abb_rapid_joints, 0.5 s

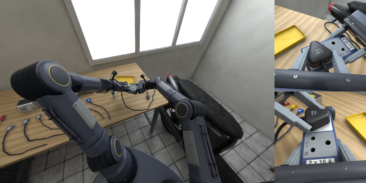R joints -32 80 7 40 43 55 89, 518 343 127, -19 86 -47, 98 21 -1, 70. L joints 42 9 7 115 75 28 54, 495 389 169, 81 -19 -55, -27 -96 -7, 50. Torso joints 457. Camera 45 40 672, 62 33 -72, 47 -88 0
T_ROB_R: MoveAbsJ [-32.0,79.7,6.8,40.5,42.6,55.0,89.0], vmax, fine, tool0;
T_ROB_R: g_MoveTo 69.9;
T_ROB_L: MoveAbsJ [42.4,9.2,6.7,114.8,75.3,28.1,54.5], vmax, fine, tool0;
T_ROB_L: g_MoveTo 50.5;
Set_torso [456.8];

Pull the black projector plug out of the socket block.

T_ROB_R: MoveAbsJ [-32.8,79.9,5.4,40.4,41.6,54.6,90.5], vmax, fine, tool0;
T_ROB_R: g_MoveTo 60.0;
T_ROB_L: MoveAbsJ [43.1,8.2,7.4,115.4,76.3,28.4,52.5], vmax, fine, tool0;
T_ROB_L: g_MoveTo 40.6;
